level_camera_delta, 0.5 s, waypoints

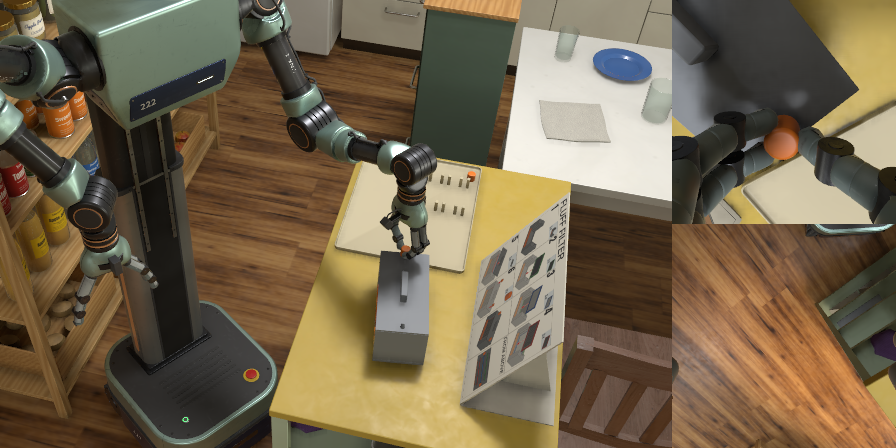R -364 1147 973, 0 100 0, 75 0 67, 126, tips 0 -75 146, 12 74 147, -12 74 147. L 200 1291 1258, 2 100 -4, -64 4 76, 11, tips 0 16 144, 12 -12 146, -12 -13 146. Base. Camera 2288, 2 70 72, 100 -4 0

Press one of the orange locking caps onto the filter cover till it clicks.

R499500500500500500500 L499518500500500500489t500479490i500517492m500516493 B500500500
